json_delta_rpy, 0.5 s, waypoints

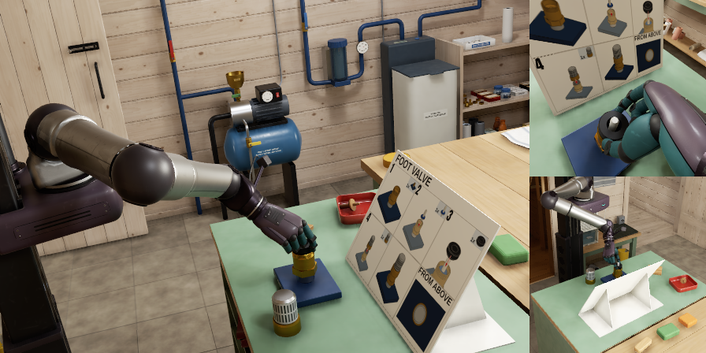R 485 -152 115, 40 20 -90, 44 -90 0, 27, tips 16 17 124, 16 74 126, 6 45 63, -10 42 56, -22 42 51. Camera -14 -1262 805, 33 86 -39, 91 -40 -12

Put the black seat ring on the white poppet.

{"arm": {"position": {"x": -0.1, "y": 0.0, "z": -3.5}, "rotation": {"roll": -0.1, "pitch": 0.0, "yaw": -0.1}, "grip": 0.13, "thumb": {"thumb_x": 0.0, "thumb_y": 9.0, "thumb_z": -1.0}, "index": {"index_x": 0.0, "index_y": -9.0, "index_z": -2.0}, "middle": {"middle_x": 0.0, "middle_y": 0.1, "middle_z": 0.0}, "ring": {"ring_x": -0.2, "ring_y": -0.7, "ring_z": 0.7}, "little": {"little_x": 0.3, "little_y": 0.0, "little_z": -0.1}}}
